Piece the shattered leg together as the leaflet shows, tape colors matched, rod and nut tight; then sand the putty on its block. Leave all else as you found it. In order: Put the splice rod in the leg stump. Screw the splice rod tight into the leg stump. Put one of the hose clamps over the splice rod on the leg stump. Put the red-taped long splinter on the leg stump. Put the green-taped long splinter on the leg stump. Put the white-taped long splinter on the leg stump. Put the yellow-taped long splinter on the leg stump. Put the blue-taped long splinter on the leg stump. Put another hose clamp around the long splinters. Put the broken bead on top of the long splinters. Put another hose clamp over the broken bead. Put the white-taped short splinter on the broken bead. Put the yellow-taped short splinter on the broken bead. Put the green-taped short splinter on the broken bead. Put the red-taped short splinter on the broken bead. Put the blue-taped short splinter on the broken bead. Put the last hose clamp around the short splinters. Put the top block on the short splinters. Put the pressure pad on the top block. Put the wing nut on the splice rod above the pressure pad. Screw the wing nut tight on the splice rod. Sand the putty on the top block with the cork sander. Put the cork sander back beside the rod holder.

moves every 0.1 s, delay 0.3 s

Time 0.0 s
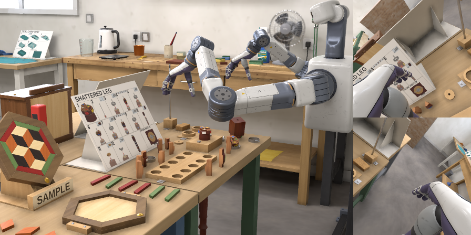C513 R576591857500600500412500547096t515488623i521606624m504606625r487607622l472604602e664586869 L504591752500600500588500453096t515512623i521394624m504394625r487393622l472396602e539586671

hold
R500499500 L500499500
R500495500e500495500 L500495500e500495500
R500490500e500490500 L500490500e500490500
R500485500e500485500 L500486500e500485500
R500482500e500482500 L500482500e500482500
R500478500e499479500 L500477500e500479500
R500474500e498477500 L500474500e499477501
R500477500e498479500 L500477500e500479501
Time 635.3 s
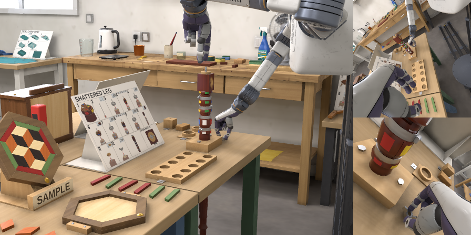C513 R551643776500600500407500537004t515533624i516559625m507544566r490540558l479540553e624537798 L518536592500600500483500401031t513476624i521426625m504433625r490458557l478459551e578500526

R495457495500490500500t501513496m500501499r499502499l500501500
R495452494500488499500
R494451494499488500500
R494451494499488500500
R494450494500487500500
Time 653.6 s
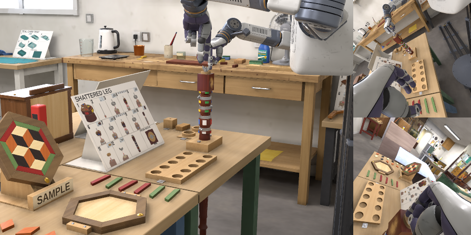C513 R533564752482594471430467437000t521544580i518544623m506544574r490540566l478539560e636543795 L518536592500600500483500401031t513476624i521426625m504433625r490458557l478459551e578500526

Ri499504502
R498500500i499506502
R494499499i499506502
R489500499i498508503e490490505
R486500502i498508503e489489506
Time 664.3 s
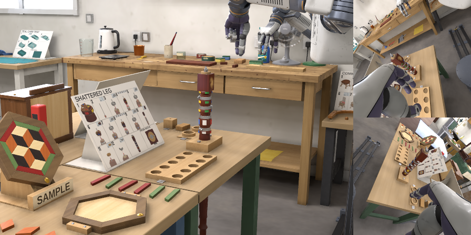C513 R607557833499600500429500430088t515495624i523595627m506601625r490540566l479539560e691552848 L553539658500600500497500400031t513476624i521426625m504433625r490458557l478459551e615502591

R454534496502497503500t499500500i500504498m500499500r500501500l500501500 L501516501500479501500
R454534496502497503500t500499500i500502499l500500501e469478521 L501513501500483501500
R455533496502497503500t500497500m500501500l500500501e466477520 L500511500500487501500
R456532496502498503500i501503498e463483515 L500509500500490500500
R458530498502498503500i501504498e463500506 L500506500501492500500
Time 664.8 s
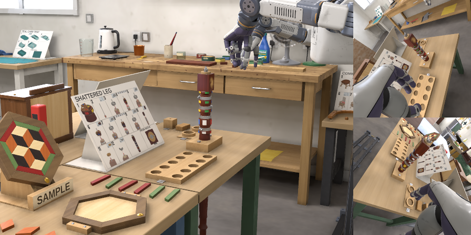C513 R583575831496600504432500426084t515498625i523596627m506597625r490540566l478539559e679546857 L553549658500600499537499407031t513476624i521426625m504433625r490458557l478459551e624511588

R459531498501498503500i501504498e463523495 L500504500501495500500
R457532497501498503500t500502500i500508498m500499500
R455533495501497503500t500508501i500505499m500496500r500500498l501500498
R453534495502497503500t500513502i500501500m500493501r500500497l501500497 L500500500
R453534495502497503500t500513501i500495501m500494500r500500497
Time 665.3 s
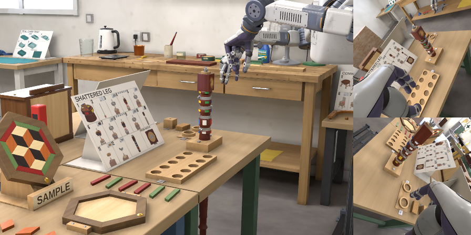C513 R562591830493600506436500424086t515495625i524595627m506598625r490541566l478539560e660543862 L553552658500600500550500414031t513476624i521426625m504433625r490458557l478459551e628515588

R454533495502497503500t500493499i500501499m500504500r500500501l500500501
R453534495502497503500
R454534495502498503500i500502499
R454534496502498503500l500500501
R457531496502497503500i500498500
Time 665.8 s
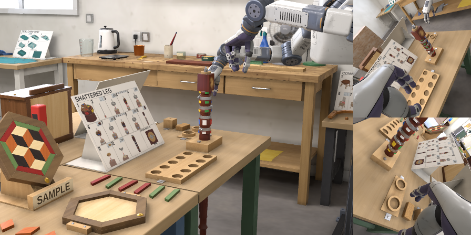C513 R538609828488599508440500420079t515503626i523598626m506595626r490541565l479539558e638560851 L553552659500600500550500414031t513476624i521426625m504433625r490458557l478459551e628515588

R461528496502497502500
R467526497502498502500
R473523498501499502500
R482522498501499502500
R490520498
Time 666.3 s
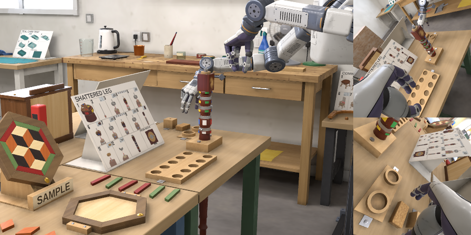C513 R516625826485598510444500417087t515496625i523598626m506598625r490541566l479539560e615566836 L553552659500600500550500414031t513476624i521426625m504433625r490458557l478459551e628515588

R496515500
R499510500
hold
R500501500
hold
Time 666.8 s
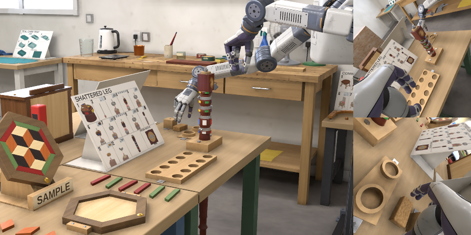C513 R509635825483598511445500417087t515496625i523598626m506598625r490541566l479539560e604564826 L553552659500600500550500414031t513476624i521426625m504433625r490458557l478459551e628515588

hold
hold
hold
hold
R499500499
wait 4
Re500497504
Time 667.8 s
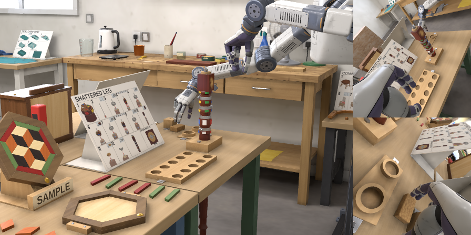C513 R509635825483598511445500417087t515496625i523598626m506598625r490541566l479539560e603564825 L553552659500600500550500414031t513476624i521426625m504433625r490458557l478459551e628515588

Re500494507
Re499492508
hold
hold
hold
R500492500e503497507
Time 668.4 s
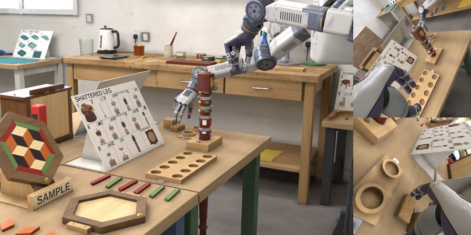C513 R509635825483598512445500417087t515496625i523598626m506598625r490541566l479539560e603562827 L553552659500600500550500414031t513476624i521426625m504433625r490458557l478459551e628515588

R501483500499501499500e507495513
R504469500499502498500
R510460500498503498500
R521455500498503498500
R531457499498503497500
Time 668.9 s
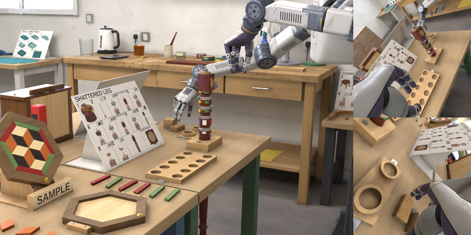C513 R508632825483598511444500417087t515496625i523598626m506598625r490541566l479539560e604561830 L553553658500600500550500414031t513476624i521426625m504433625r490458557l478459551e628515588

R537458498498503497500
R539459498497503497500
R539460498497503497500
R538460498498503497500
R539460498498503497500e532474525
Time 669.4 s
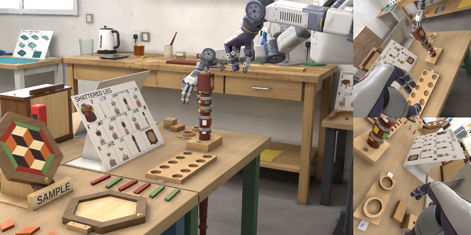C513 R520611825488599510440500420087t515496625i523598626m506598625r490541566l479539560e619556846 L553552659500600500550500414031t513476624i521426625m504433625r490458557l478459551e628515588

R539460498497504497500e532470524
R538460499497504497500
R538459499497503497500
R538459499497503497500
R537460499497503497500
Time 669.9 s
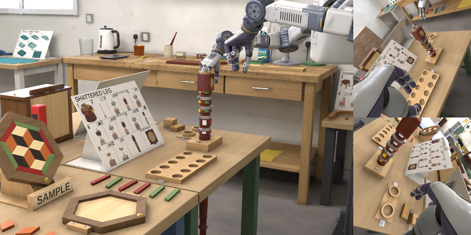C513 R541590823492599507435500424087t515496625i523598626m506598625r490541566l479539560e637545860 L553553658500600500550500414031t513476624i521426625m504433625r490458557l478459551e628515588

R536462499498503498500
R534464498498503498500
R529468499498502498500
R525473499498502498500
R520478500498502498500
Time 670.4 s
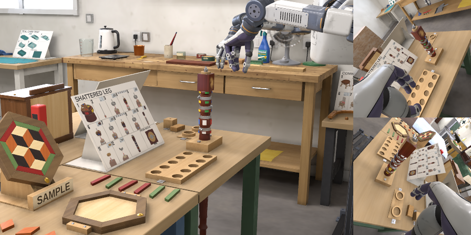C513 R561569822497600503431500428087t515496625i523598626m506598625r490541566l479539560e654524868 L553552659500600500550500414031t513476624i521426625m504433625r490458557l478459551e628515588

R517482500
R513486500498501499500
R509490500
R505496500
hold
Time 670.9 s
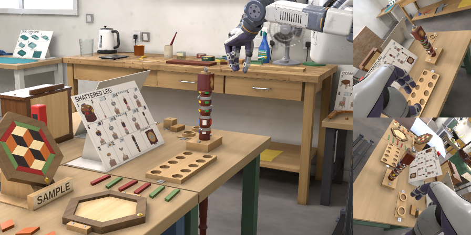C513 R574556822500600501428500430087t515496625i523598626m506598625r490541566l479539560e666499867 L553552658500600500550500414031t513476624i521426625m504433625r490458557l478459551e628515588

hold
hold
hold
B499497500
B495486500
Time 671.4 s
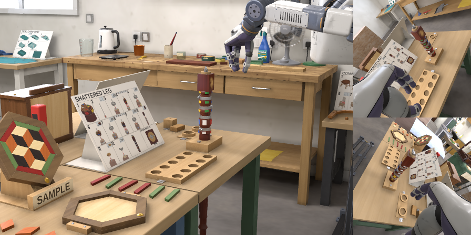C513 R576553822500600500428500431087t515496625i523598626m506598625r490541566l479539560e668494866 L553552659500600500550500414031t513476624i521426625m504433625r490458557l478459551e628515588

B490472500
B485459500
B482451500
B482449500
B483453500
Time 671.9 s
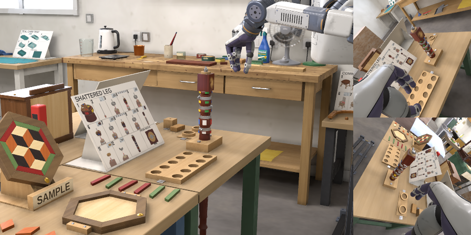C513 R579553828500600500428500431087t515496625i523598626m506598625r490541566l479539560e674495876 L557553665500600501550501414031t513476624i521426625m504433625r490458557l478459551e633515598

B485461500
B490473501
B496488501
B500498507
B501502521
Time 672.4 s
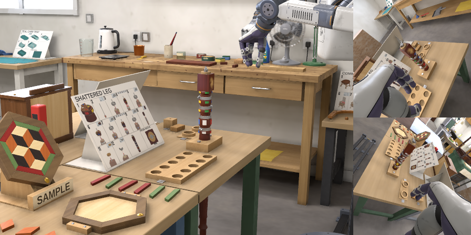C513 R592553852500600499428499431087t515496625i523598626m506598625r490541566l479539560e684495896 L570552689500600500550500414031t513476624i521426625m504433625r490458557l478459551e644515618

B500501538
B500500552
B500499560
B500499564
B499500563
